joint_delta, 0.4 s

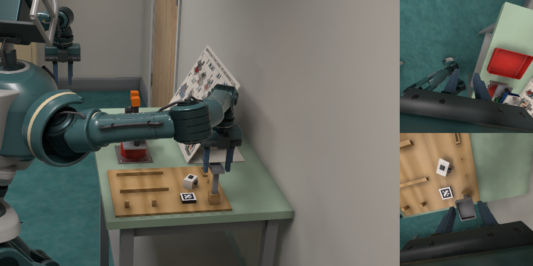R joints 121 59 -125 99 -75 80 -26, 459 -332 114, -1 1 -100, 87 -50 -1, 51. L joints 108 71 -89 120 -75 103 -70, 364 301 187, -1 -1 -100, 86 -50 -1, 32. Torso joints 320. Base. Camera -681 -1425 930, 64 65 -41, 74 -67 7

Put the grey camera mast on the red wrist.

R499500500500499498501460 B500500500
